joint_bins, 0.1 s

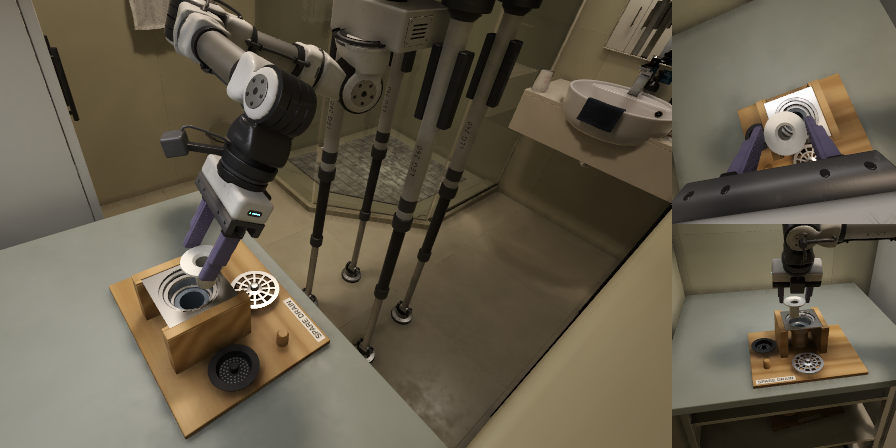R joints 25 109 -86 104 -100 91 93, 763 215 990, 47 -10 -88, -22 -98 0, 56. Torso joints 578. Camera 927 562 1358, -61 -48 -63, -70 71 13

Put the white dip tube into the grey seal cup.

130 127 128 127 127 127 126 117 128
